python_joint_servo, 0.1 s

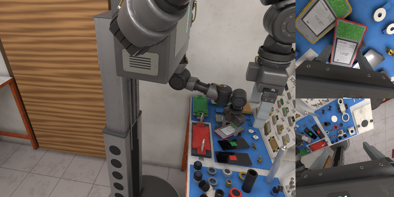R joints 133 34 -123 138 -60 19 -171, 380 -240 481, 0 0 -100, 0 -100 0, 110. L joints -2 3 -7 90 7 -89 49, 396 262 26, -1 6 -100, 74 -67 -4, 76. Torso joints 929. Base. Camera 267 -738 775, -28 80 -53, 94 34 1
right.servo_j([2.324, 0.600, -2.150, 2.416, -1.049, 0.323, -2.992])
right.gripper.move(0.110)
left.servo_j([-0.027, 0.060, -0.130, 1.578, 0.119, -1.556, 0.847])
left.gripper.move(0.076)
torso.move(0.929)
base.move(0.000, 0.000, 0.000)

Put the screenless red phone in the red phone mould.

right.servo_j([2.324, 0.601, -2.150, 2.417, -1.049, 0.323, -2.991])
left.servo_j([-0.032, 0.064, -0.132, 1.612, 0.121, -1.586, 0.848])
left.gripper.move(0.066)
